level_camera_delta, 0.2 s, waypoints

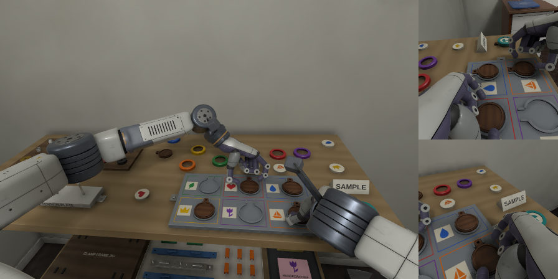R 186 428 375, -31 84 45, 82 0 57, 30, tips 16 15 109, 16 78 108, 6 44 66, -10 41 60, -22 41 54. L 81 430 478, 8 85 -52, -99 0 -15, 33, tips 16 -14 109, 16 -80 110, 6 -44 66, -10 -41 59, -21 -41 53. Base. Camera 458, -4 51 86, 100 7 0

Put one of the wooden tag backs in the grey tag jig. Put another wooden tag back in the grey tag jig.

R499483516496480496503t500498501i499502501m500500506r500500501l500499503 L478482518503484500501t499501501i500500500m500501505r500500504l500500503 B500500500
